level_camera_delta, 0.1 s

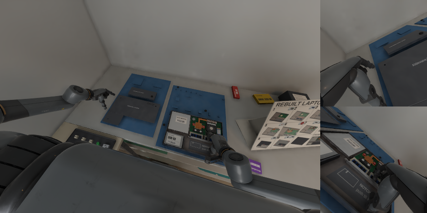R 276 613 148, 1 100 6, 19 -6 98, 19, tips 17 22 108, 26 71 109, 6 44 75, -13 40 67. L -356 597 442, 19 98 -2, -17 2 -99, 71, tips 17 13 122, 29 -104 124, 6 -44 75, -13 -40 67. Base. Head 15 57. Camera 642, 0 84 55, 100 0 0

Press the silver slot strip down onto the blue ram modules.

R500500500500500500499t500500500i500498499m500500500r500500500 L500500500500500500499t500500500i500498500m500500500r500500500 B500500500 E501500
